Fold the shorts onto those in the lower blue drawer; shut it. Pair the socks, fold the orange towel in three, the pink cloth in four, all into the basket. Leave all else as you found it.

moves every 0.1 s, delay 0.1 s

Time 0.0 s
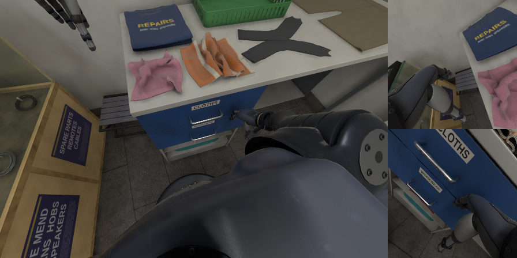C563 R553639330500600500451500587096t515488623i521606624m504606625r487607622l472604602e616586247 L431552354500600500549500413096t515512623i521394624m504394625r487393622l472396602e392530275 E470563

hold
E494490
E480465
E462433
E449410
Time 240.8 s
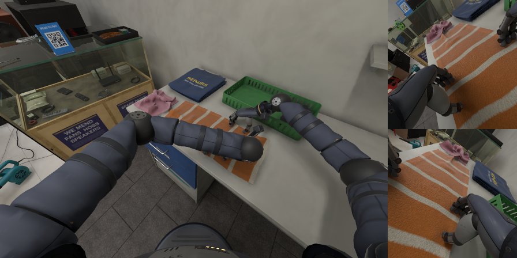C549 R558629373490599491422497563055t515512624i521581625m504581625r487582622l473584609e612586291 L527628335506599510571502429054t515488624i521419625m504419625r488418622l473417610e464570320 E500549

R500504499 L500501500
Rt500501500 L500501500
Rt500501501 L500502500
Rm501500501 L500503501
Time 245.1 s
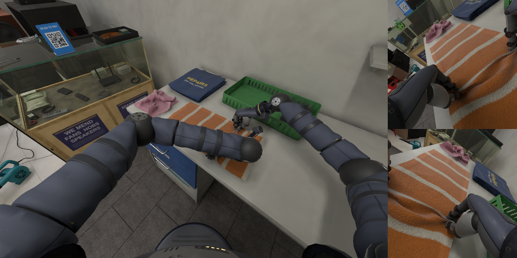C548 R558629373489599491422497563003t516534624i521552626m506552625r487547621l473549610e613586291 L527630335506599510571503429000t516465625i521450625m501449624r488453622l472451609e464571320 E500549

Ri497475488
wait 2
R502505500m498488494
hold
Rt504541479
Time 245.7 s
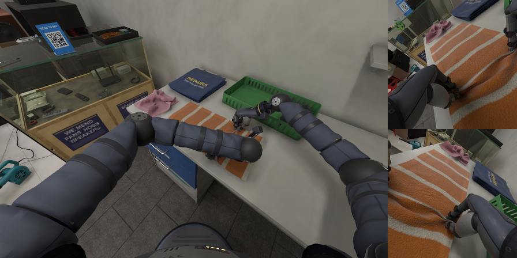C548 R558629373489599491422497563003t516534625i522552626m502551625r487547621l473549610e613586291 L527629335506599510571503429000t516465625i522450625m501449624r488453622l472451609e464571320 E500549

Ri496475487
hold
R502506500i496474487
hold
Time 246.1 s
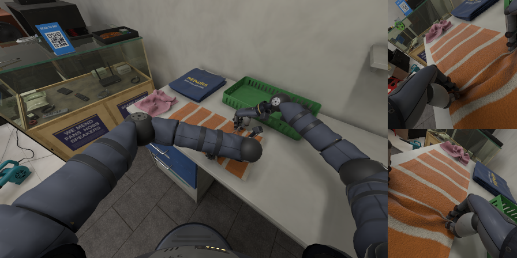C548 R558629373489599492422497563002t516534624i522552626m502551625r487547621l473549610e613586291 L527629335506599510571503429000t516465625i522450625m502449625r488453622l472451609e464571320 E500549

hold
R502506501
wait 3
R503499500500501500500 L499497500500499500500e499504499
R503491500500502500500 L498489501500498500500m503511495e498502500
R502480500500504500500 L497479503500497500500e498491503
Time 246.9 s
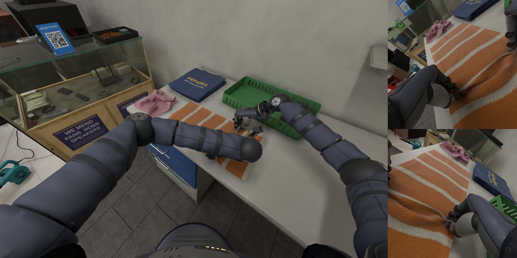C549 R558628372489599491423497564002t516534625i522552626m502551625r487547621l473549610e613586290 L527628335506599510571502430000t516465625i522450625m501449625r488453622l472451609e463572320 E500549

R501470499500505500500 L495470504t505459479e498477506
R500466499501506500500 L493466505501499501500e495468507
R498465500501506501500 L491465507502500501500e495467506
R497466502501506502500 L489466509502502502500e491469505
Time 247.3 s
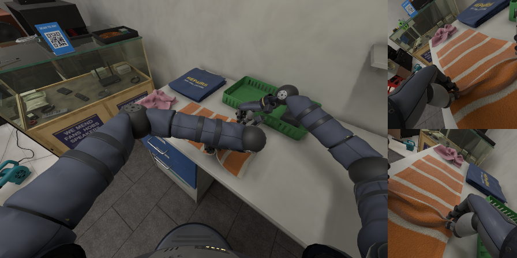C549 R558614372488599493429496570002t516534625i522552626m501551625r487547621l473549610e616581290 L524613338505599512573504432000t516465625i522450626m501450625r488453622l472451609e461560322 E500549

R495467504502506502500 L488467510502504502500e487469505
R492467504503506502500 L486467511502506502500m504512494
R491467504503505502500 L485468512502507503500
R490467505503505502500 L484468513503507503500e482466500
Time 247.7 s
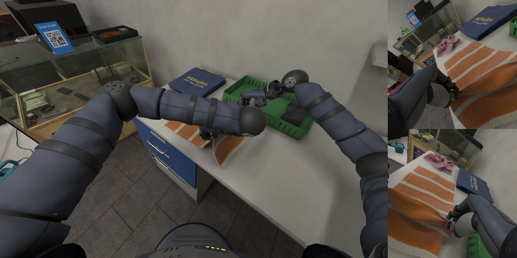C549 R555599374485599498435492576002t516534624i522552626m501551625r487547621l473549610e616576292 L519599342503599514568508427000t516465625i522450626m501450625r488453622l472451609e454546324 E500549

R489470505503506503500 L484469513503507503500e481455497
R490470505503506503500 L483470513503508503500e480454494
R490470505503506503500 L483470513503508502500e480455490
R490469504504507502500m504488494 L483469513503508502500e479459488
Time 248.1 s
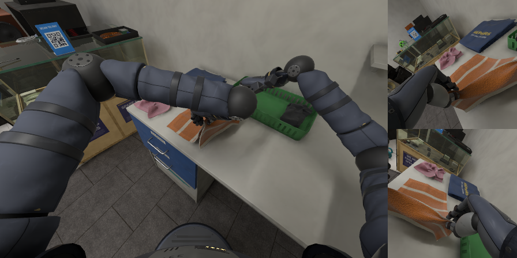C549 R551587376481598504442486580002t515535624i522553626m501551625r487547621l473549610e615573295 L511587348501598519558515420000t516465625i522450626m502450625r488453622l472451609e445528321 E500549

R489469502503508502500 L482469512503508502500e477471489
R488469500503508502500 L481470511503508502500e474480490
R486471498504508502500 L480470510503508502500
R485471496504509502500 L479470509504509502500
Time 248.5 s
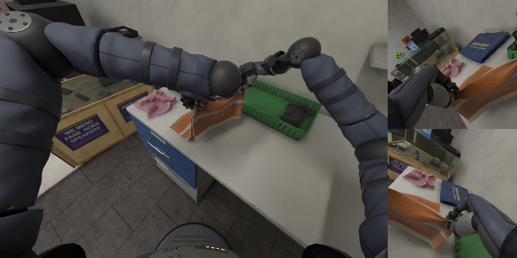C549 R546573377479597511453480586002t516535624i522553626m509552626r487547621l473549610e613568298 L503573354501597523547520414000t516465625i522450626m502450625r488453622l472451609e434517317 E500549

R484471494504510502500 L478471508504509502500
R483472492504510501500 L476472507504510502500
R482472491504510501500 L476472507504510501500
R481472492504510501500 L476472508504510501500e465493483
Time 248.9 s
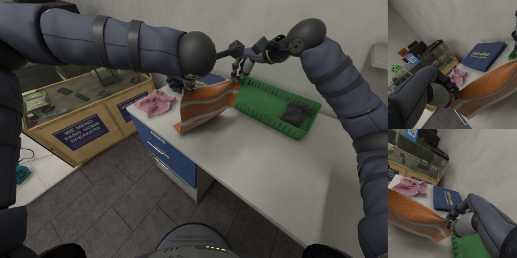C549 R537558375479595522469472591002t515535624i522553626m509552626r487547621l473549610e610563303 L492558358502595530532527409000t517464625i522450626m502450625r488453622l472451609e419513311 E500549

R481473492504510501500 L475473509504510501500e466499484
R480473493503509501500 L476473509504510501500e466505485
R480473494503509501500 L476473510503509501500
R480473496503510501500 L476473512503509501500
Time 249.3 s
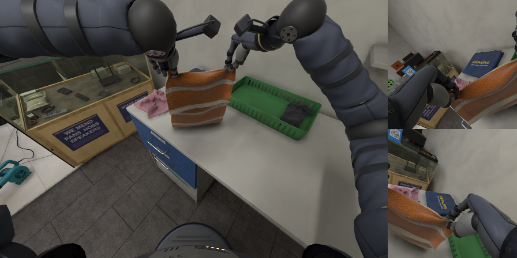C549 R530548372481594529481468593002t515535624i522553626m509553626r487547621l473549610e603556309 L483547362505594534519533407000t517464625i522449626m502451625r488453622l472451609e404514304 E500549

R480473496503510500500 L477473513503509500500
R479474497503509500500 L477474514503509500500
R477474499503509500500 L476474514503509500500
R477475500503509500500 L476474515503509500500
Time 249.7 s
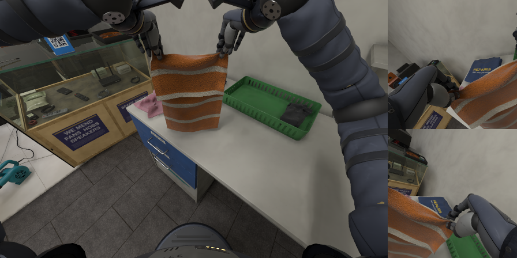C549 R521536371485592536495463593002t515535624i522553626m509553627r487547621l473549610e591547316 L473536368510592537505537407000t517464625i522449626m502451625r488453622l472451609e394516298 E500549

R477475500503509500500 L477475515503509500500e484504487
R477477500503508500500 L478477515503509500500e487503489
R479479501503508500500 L480479514503508500500
R483484501502506500500 L484484511502506499500
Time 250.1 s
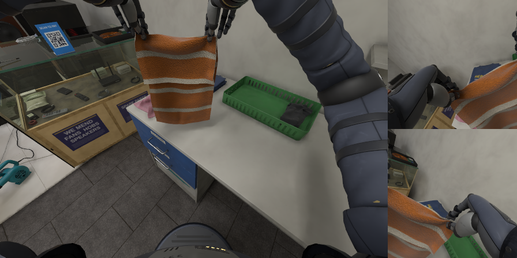C549 R510524372491590542509459591002t514536624i522553626m509553627r487547621l473549610e578537320 L462524376515591539491541409000t517464625i522449626m502451625r488453622l472451609e388518293 E500549

R488488501501504500500 L489489508501504499500
R495494501 L495494504501502500500
R499498500501501500500
hold
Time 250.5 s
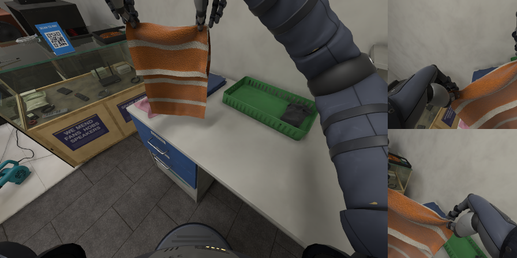C549 R507521372493590543512458590002t514536624i522553626m509553627r487547621l473549610e573533320 L459521378518590540488542410000t517464625i522449626m502451625r488453622l472451609e387519293 E500549

hold
hold
hold
hold
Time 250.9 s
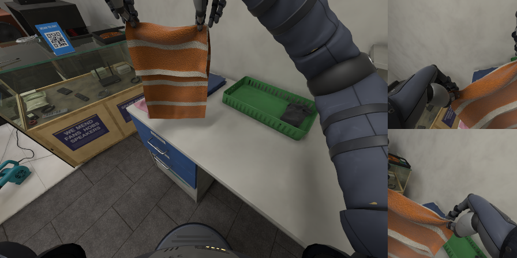C549 R506521372493590543512458590002t514536624i522553626m509553627r487547621l473549610e573533320 L459521378518590540488542410000t517464625i522449626m502451625r488453622l472451609e387519293 E500549

hold
hold
hold
hold
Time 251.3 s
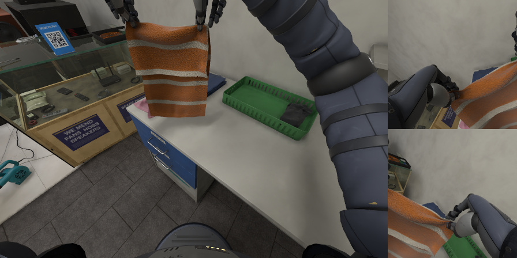C549 R506521372493590543512458590002t514536624i522553626m509553627r487547621l473549610e573534320 L459521378518590540488542410000t517464625i522449626m502451625r488453622l472451609e387519293 E500549

hold
hold
hold
hold
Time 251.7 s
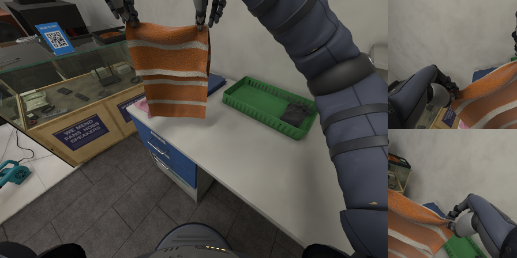C549 R506521372493590543512458590002t514536624i522553626m509553627r487547621l473549610e573534320 L459521378518590540488542410000t517464625i522449626m502451625r488453622l472451609e387519293 E500549

hold
hold
hold
hold
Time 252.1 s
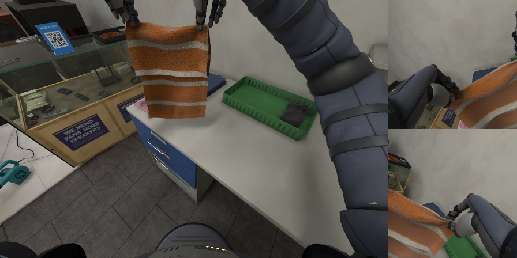C549 R506521372493590543512458590002t514536624i522553626m509553627r487547621l473549610e573534320 L459521378518590540488542410000t517464625i522449626m502451625r488453622l472451609e387519293 E500549

hold
hold
hold
hold
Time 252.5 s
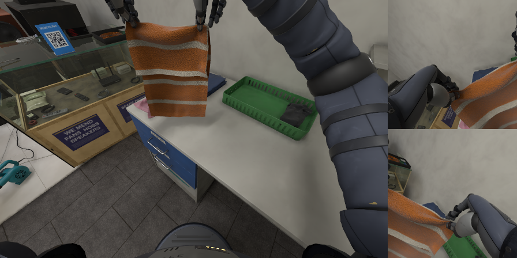C549 R506521372493590543512458590002t514536624i522553626m509553627r487547621l473549610e573534320 L459521378518590540488542410000t517464625i522449626m502451625r488453622l472451609e387519293 E500549

hold
hold
hold
hold
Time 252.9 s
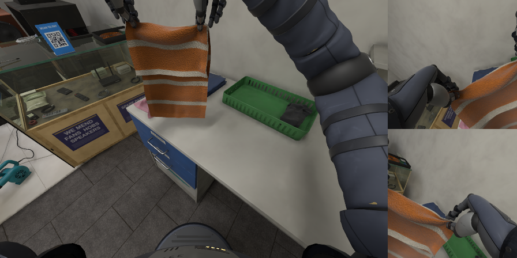C549 R506521372493590543512458590002t514536624i522553626m509553627r487547621l473549610e573534320 L459521378518590540488542410000t517464625i522449626m502451625r488453622l472451609e387519293 E500549

hold
hold
hold
hold
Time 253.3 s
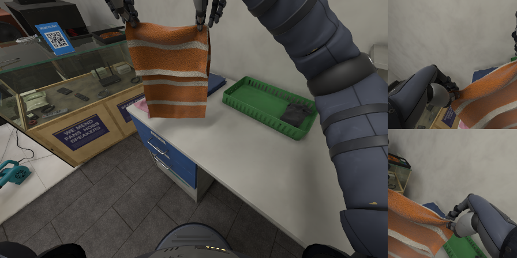C549 R506521372493590543512458590002t514536624i522553626m509553627r487547621l473549610e573534320 L459521378518590540488542410000t517464625i522449626m502451625r488453622l472451609e387519293 E500549

hold
hold
hold
hold
